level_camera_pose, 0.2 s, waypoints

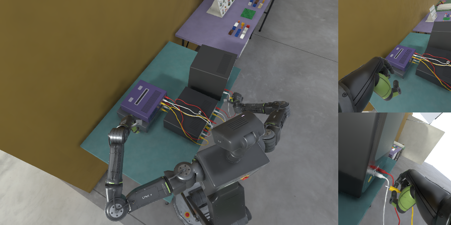R 504 1362 938, -9 90 43, 44 -35 83, 0, tips 18 35 106, 19 56 107, 7 45 62, -10 42 56, -22 42 51. L -171 973 492, 39 91 16, 38 0 -92, 11, tips 18 -29 106, 17 -65 107, 6 -43 74, -10 -40 66, -21 -39 60. Base. Camera 1391, 0 86 51, 100 0 0
R626841485491590543544465583000t500500500i500500500m500500500r500500500l500500500 L457743373539591516538500408011t500500500i500500500m500500500r500500500l500500500 B500500500

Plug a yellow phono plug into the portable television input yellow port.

R626840484491590543544465583000t502517490i502484490r500500501l501499501 Lr500500499
